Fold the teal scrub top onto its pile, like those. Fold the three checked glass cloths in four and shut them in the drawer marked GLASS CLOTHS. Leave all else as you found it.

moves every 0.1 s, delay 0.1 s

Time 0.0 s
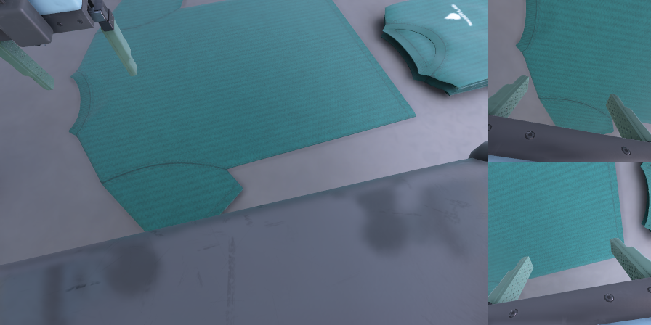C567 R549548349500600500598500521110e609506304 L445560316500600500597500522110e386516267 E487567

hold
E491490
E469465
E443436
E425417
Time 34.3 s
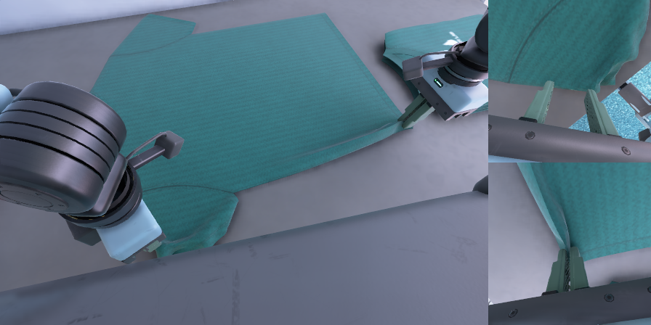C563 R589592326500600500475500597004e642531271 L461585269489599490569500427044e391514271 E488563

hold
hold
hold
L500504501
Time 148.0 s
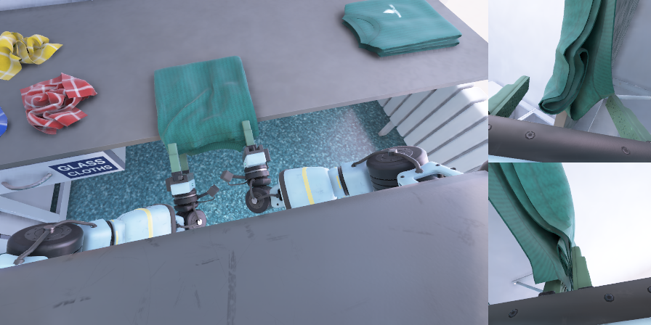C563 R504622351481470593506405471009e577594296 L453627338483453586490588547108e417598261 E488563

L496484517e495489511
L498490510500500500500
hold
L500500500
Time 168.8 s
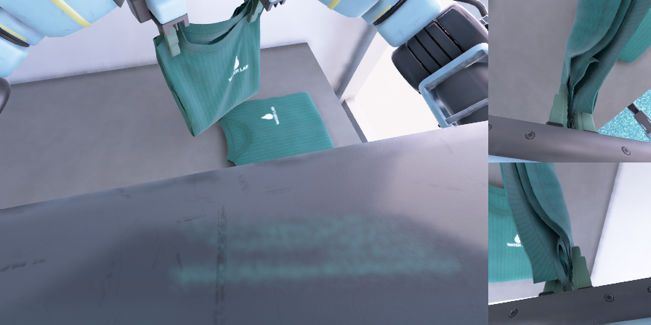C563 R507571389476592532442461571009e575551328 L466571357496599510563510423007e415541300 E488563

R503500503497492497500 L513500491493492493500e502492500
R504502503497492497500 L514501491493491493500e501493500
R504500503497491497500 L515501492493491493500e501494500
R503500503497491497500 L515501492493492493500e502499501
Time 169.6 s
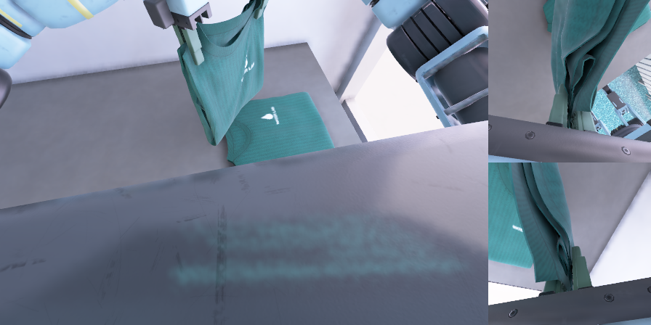C563 R510572392479596517422473556009e570545329 L479572349518598492580481443007e418540301 E488563

R504500502497491496500 L517501493493492493500
R505500502497491496500 L518500493493492493500
R505501501497492497500 L517500493494492493500
R503500500498495498500 L511500495496495496500
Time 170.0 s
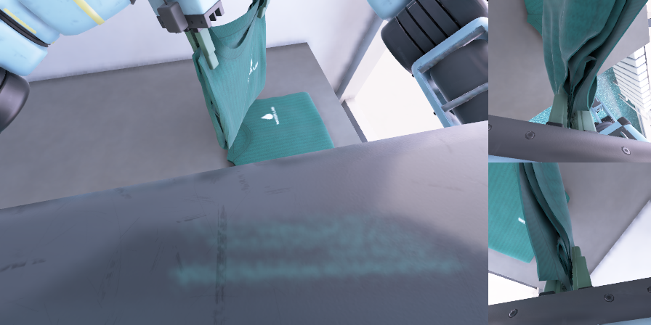C563 R512572392482598510414480546008e566542329 L487572346529594485583467455007e420544301 E488563

hold
hold
hold
R503501500500496498500 L508500497499495496500
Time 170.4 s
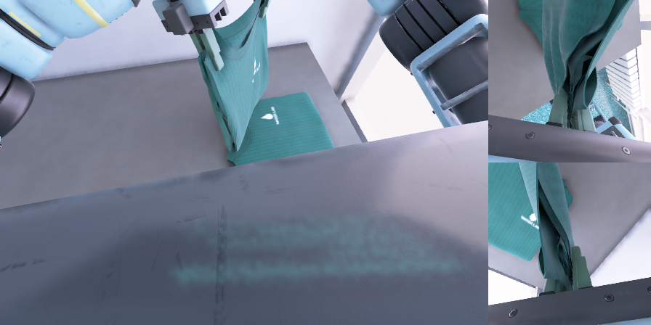C563 R512572392483598509413480545008e566542329 L488572346530594484583466457007e421544302 E488563

R505501499500491496500 L517501495499491493500
R505500499500489496500 L521501493499490492500
R506500499500490496500 L522500493499490492500
R506501498499490495500 L523500493499490492500
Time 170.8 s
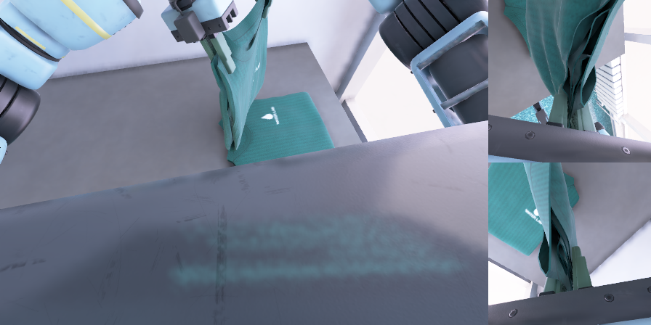C563 R514572392486599507407485534008e565541329 L495572343541590487584457468007e420547301 E488563

R506501498499489495500 L524500493499489492500
R506500498499489495500 L525500494499489491500e500509498
R507500498500490495500 L526500494499490491500
R507500498500490495500 L526500494499490492500
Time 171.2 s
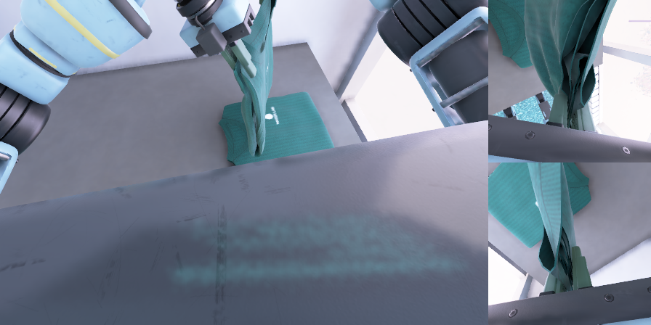C563 R517573391494600504402493517008e564539329 L507573341554584494582446483007e420553300 E488563

R508501498499490495500 L527501495499490492500
R507500499499490495500 L528500495499490492500
R507500499499490495500 L528500496499490492500
R509501499499490495500 L528501498499490491500
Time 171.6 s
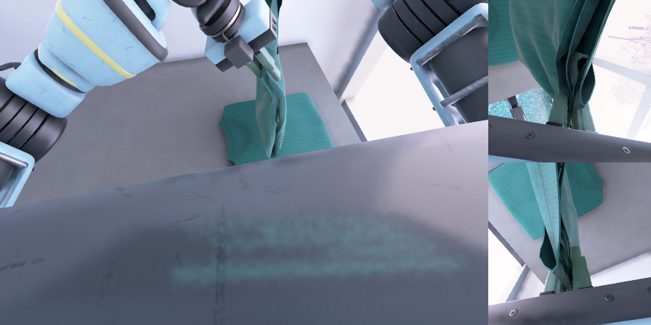C563 R520573391501600502400501502008e563538329 L520573339564577502577436497007e423558300 E488563

R510501499500489495500 L528500499499490491500
R510501500500489496500 L528500500499490492500
R510500500499490496500 L528500501499491492500
R512500501500492495500 L529501502499492492500e514507500
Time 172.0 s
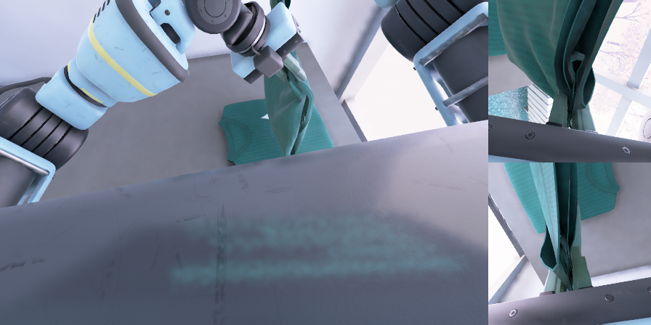C563 R524574390506600502401506488008e565538329 L530573339571570510569428507007e427562300 E488563

R514501502500494494500 L529502504500494492500
R519501503501497494500e509494500 L530501504501497492500
R524501505501499495500e515492500 L531502504501499493500
R530501506501500495500e517495499 L532502505501500493500
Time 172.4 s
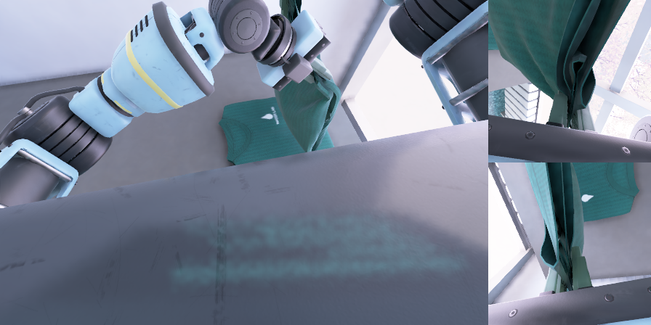C563 R531574391514599503403515481008e567537329 L543574340577561516560421512007e435566299 E488563

R533503506501500494500e517499499 L533503505501500493500
R536502507502500494500e518499498 L534501506502500492500
R539503508501500494500 L535503507502500492500
R541503509501500494500 L535502507502500492500
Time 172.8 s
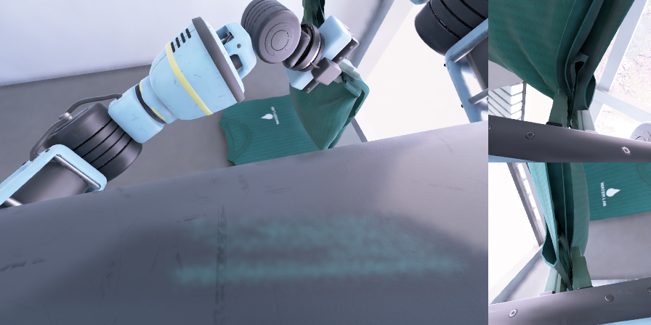C563 R547575394523597505405523481008e575536329 L558575343584552517551415511007e446568299 E488563

R539504509501500494500 L533503507501500493500
R524502505 L521502505501500496500
hold
R499499500
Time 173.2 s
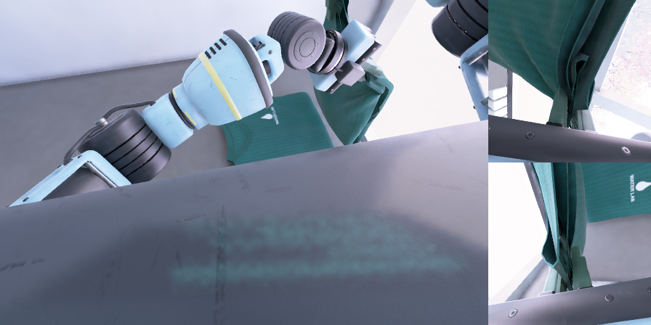C563 R559576397528596505406529482008e581536328 L569576346587546518545411509007e457569296 E488563

hold
hold
hold
hold
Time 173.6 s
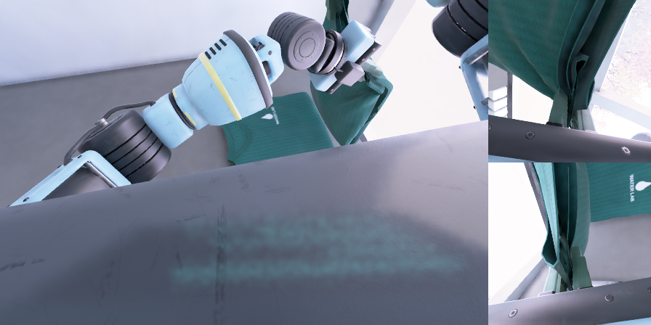C563 R559576397528596505406529482008e581536328 L569576346587546518545411509007e458569296 E488563

hold
hold
hold
hold
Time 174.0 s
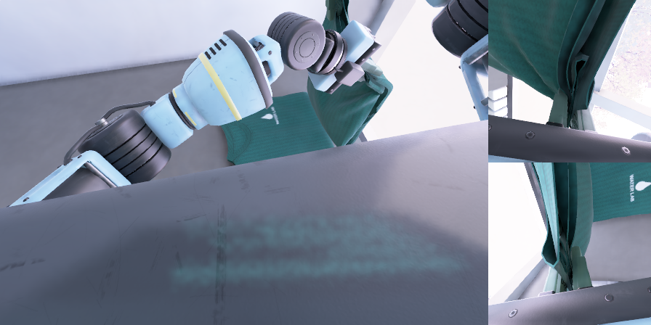C563 R559576397528596505406529482008e581536328 L569576346587546518545411509007e458569296 E488563

hold
hold
hold
hold
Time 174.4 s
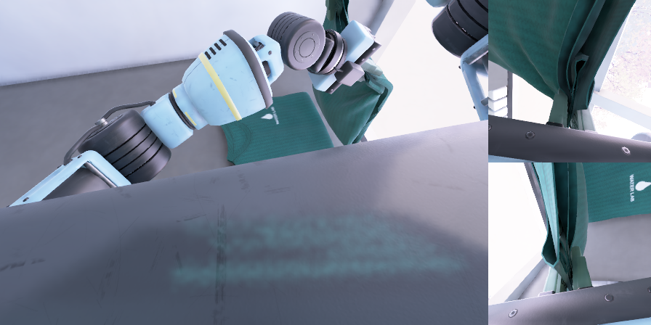C563 R559576397528596505406529482008e581536328 L569576346587546518545411509007e458569296 E488563

hold
hold
hold
hold
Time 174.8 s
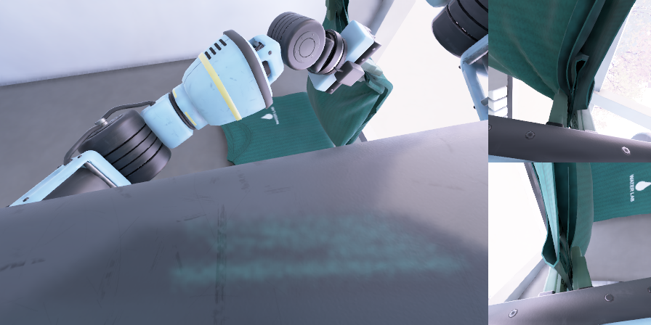C563 R559576397528596505406529482008e581536328 L569576346587546518545411509007e458569296 E488563

hold
hold
hold
hold
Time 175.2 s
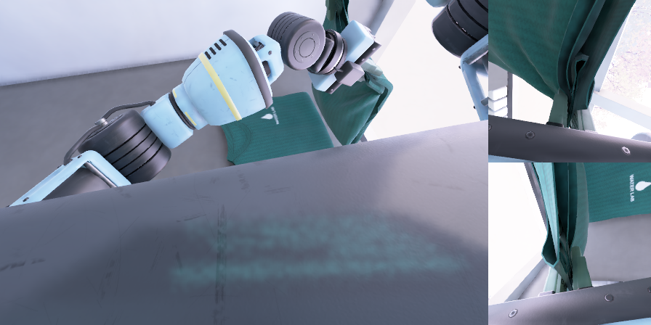C563 R559576397528596505406529482008e581536328 L569576346587546518545411509007e458569296 E488563

hold
hold
hold
hold
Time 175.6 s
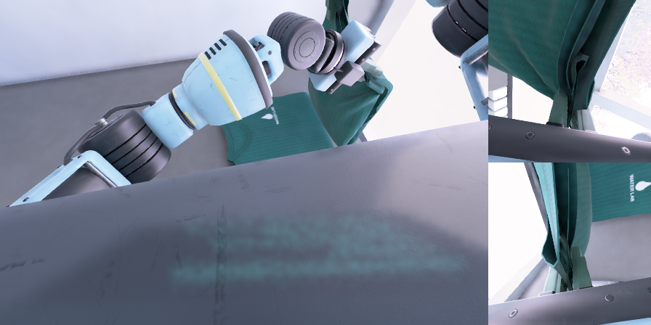C563 R559576397528596505406529482008e581536328 L569576346587546518545411509007e458569296 E488563

R499501500501500498500 L499501499
R497502500501500497500 L498503499
R496503500501499497500 L497504500500501501500
R497502500501499497500 L497503500
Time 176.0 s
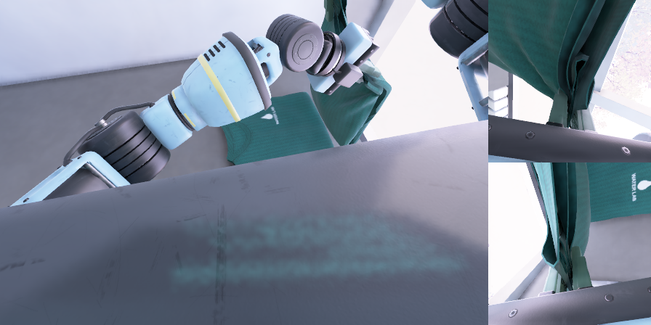C563 R559577397531595507407532482008e580536328 L569577346587546517545411509007e457570296 E488563

R497502500501500497500 L498503499500500501500
R497503499500500497500 L498504499499500501500
R497503499500500497500 L497503499499500501500
R497503500501500497500 L497503500500500501500
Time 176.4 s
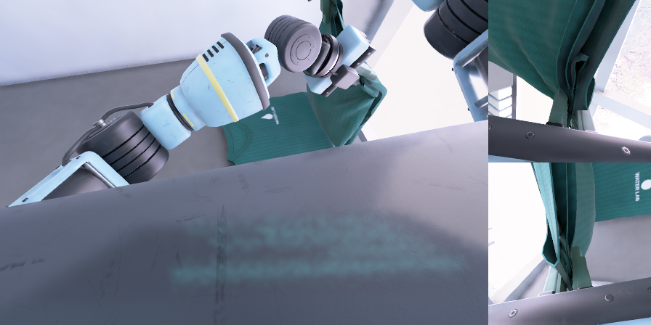C563 R557578396535593507409536482008e578537328 L567579345586548517547412510007e456570296 E488563

R497503500 L498503499500501501500
R497502500501500498500 L498503499
L498502499500500501500
R499500500
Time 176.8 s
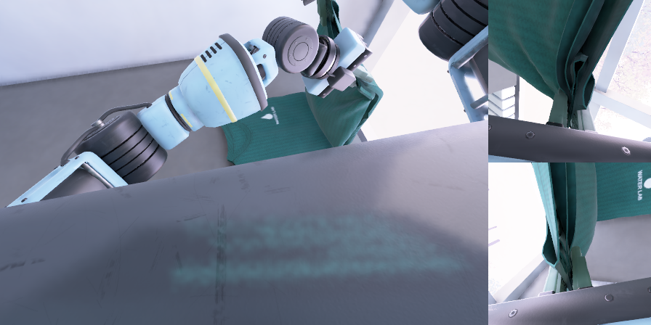C563 R556579397538592508410539482008e577537328 L566580345585550517549413509007e456570296 E488563

R500500500
hold
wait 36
R497506500500500499500 L497506500
R494513499500500498500 L494513500499500499500
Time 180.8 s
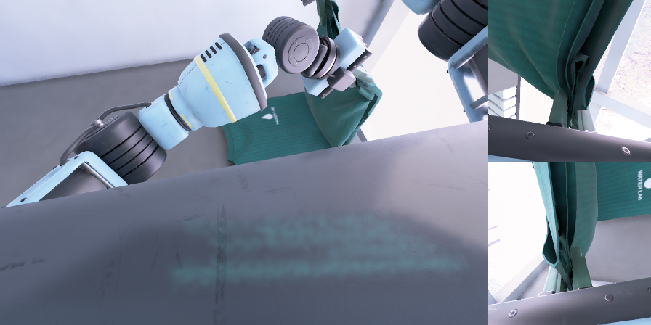C563 R556580397538592508409539483008e577538328 L566580345585550517549413509007e455571296 E488563

R492516499499500498500 L493516500
R492514499500500498500 L493514499
R493514499500500498500 L493514498e491506499
R492515498 L492514498e490507499
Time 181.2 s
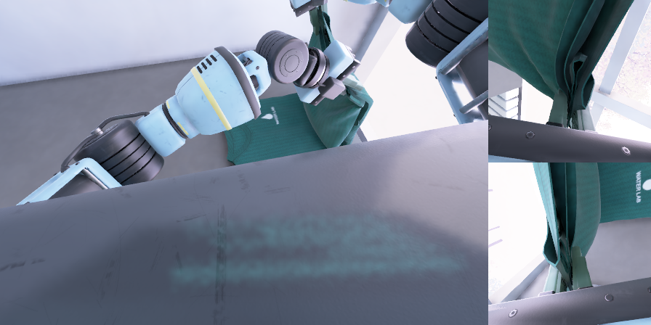C563 R553585396540591508410541482008e575541329 L564586345585549516548413510007e453574295 E488563

R491514498500500499500 L491514498
R491513498501500498500 L491514498
R491513498 L491514498
R491514498500499499500 L491514497
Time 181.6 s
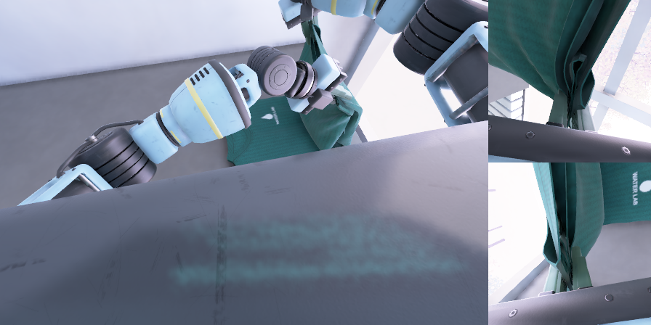C563 R549592395542590508411543483008e571545329 L559593344585549517548413510007e448579293 E488563

R491514498 L491514498
R490513498500500500500 L491513498
R490513498 L490513497
R490513498500500501500 L489513498
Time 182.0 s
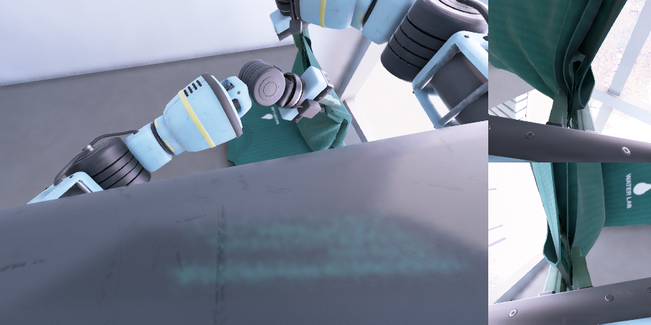C563 R545599394542590508412543482008e568548329 L555599343585549516548413510007e444583291 E488563

R489513498 L490513498
R489512498500500501500 L490513498
R489512498 L489512497
R489512498500500501500 L489512497
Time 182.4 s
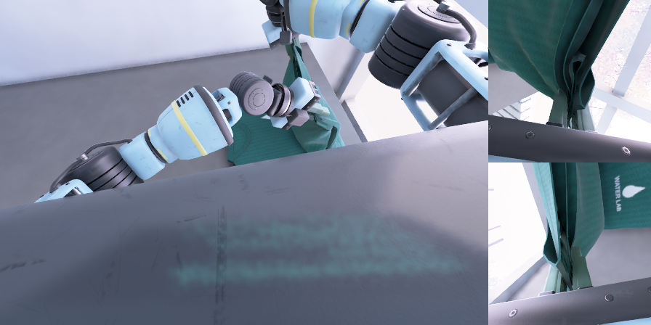C563 R540604393541591508411542482008e564551328 L551605342585549516548413510007e440586289 E488563

R488512497 L489513498
R488512497 L489512498
R488512498500500501500 L488512497
R488511498 L487512497
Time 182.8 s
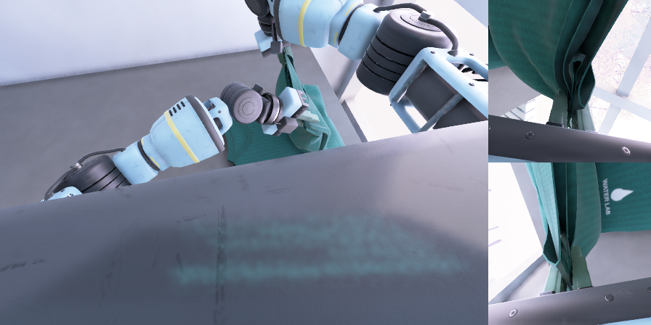C563 R535610392540591508410541482008e560553328 L545610341585549517548413510007e436589286 E488563

R488511498500500501500 L487511498
R488511497 L489510497e489502496
R493506498 L493507498e492500498
Le498500499
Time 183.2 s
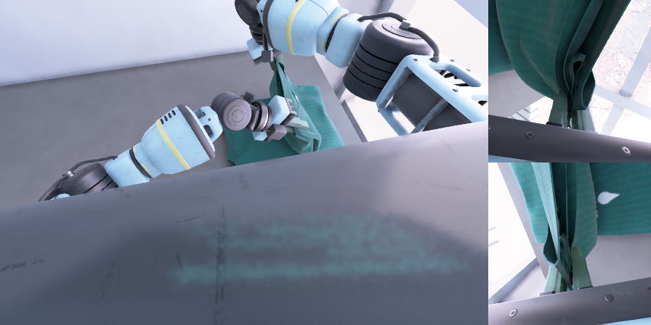C563 R530615391539592507410539482008e555555327 L540615340585549517548413510007e432591285 E488563

hold
L500500500
hold
hold
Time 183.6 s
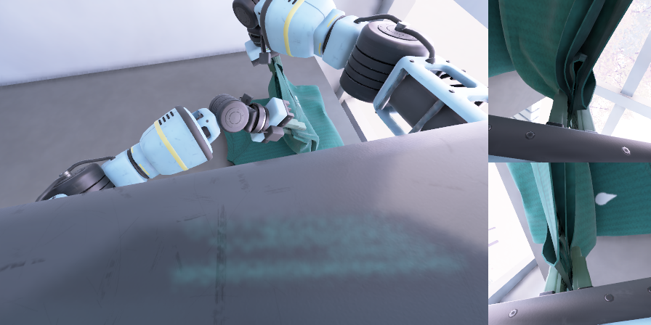C563 R530615391539592508410539482008e555555327 L540616340585549516548413510007e432591285 E488563

R500500500
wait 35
R501499501 L501499500
R506494502 L506494501
R512489503 L512489502
R515486503 L515486503
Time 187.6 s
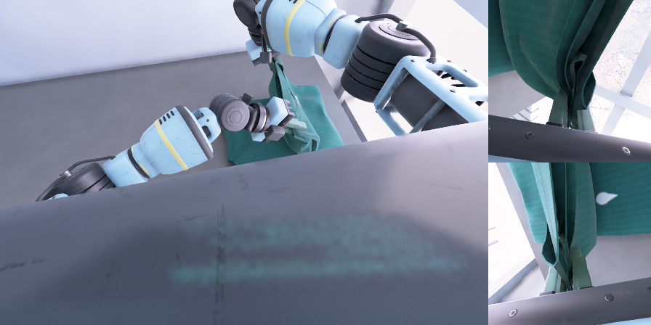C563 R531614392539592508410540482008e557555327 L541614340585549516548413510007e433590285 E488563

R514487503 L514486503
R513486503e512490503 L513485502
R512485502 L511485502
R511485502500500499500 L511485502
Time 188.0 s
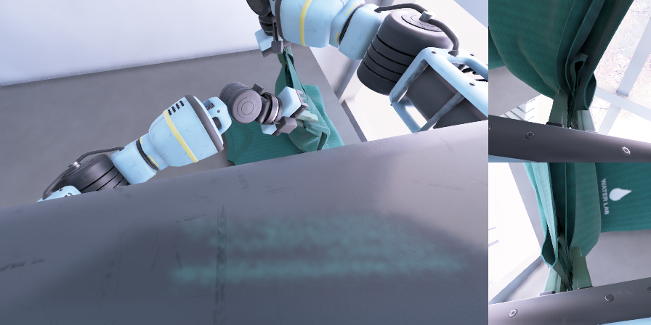C563 R538607393539592508410539482008e564550328 L548608342585549516548413510007e439586289 E488563

R511485502 L511485502500500501500
R511484503 L511484502
R510484502 L510484502
R508484502 L509484501
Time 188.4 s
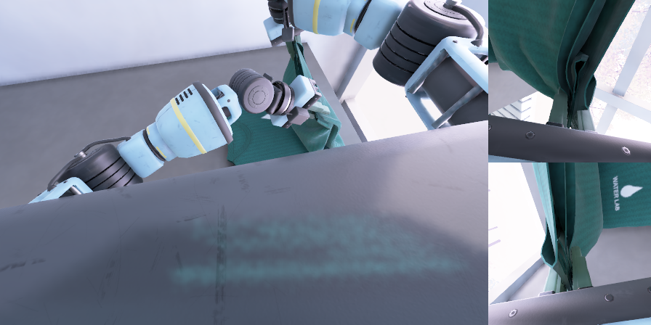C563 R542601394539592508410540482008e567548329 L552601343585550516549414510007e442583291 E488563

R508484502500500499500 L508484501
R508483502 L507483502
R507483502 L507483501
R507482501 L507482501
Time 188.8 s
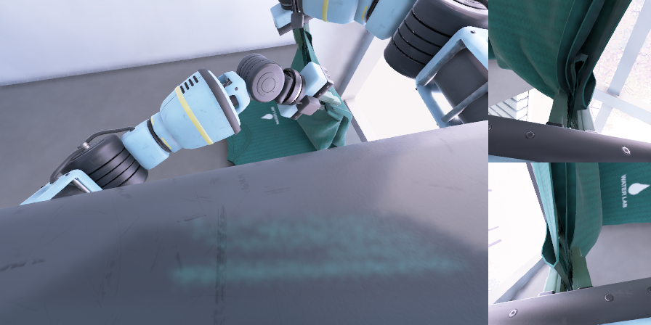C563 R546593395540591508410540482008e570544329 L556593343585550516549414510007e446579293 E488563

R506482501 L506482501501500499500
R505481501 L505481501e503488506
R504482501 L504482501
R503489501 L503489500
